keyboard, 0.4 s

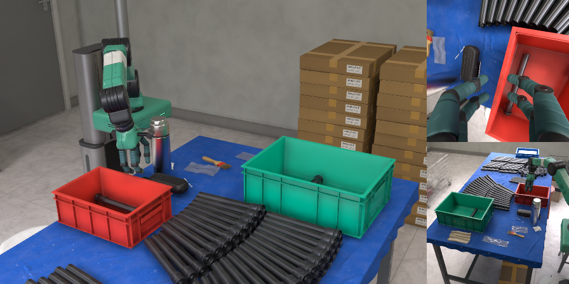R -256 724 1551, 18 96 22, -28 26 -92, 32, tips 19 -24 146, 18 24 147, -18 25 147, -18 -24 147. Camera 1642, -1 39 92, 100 3 0

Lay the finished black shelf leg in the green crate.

> a73 f22 s3 i8 e10 j2
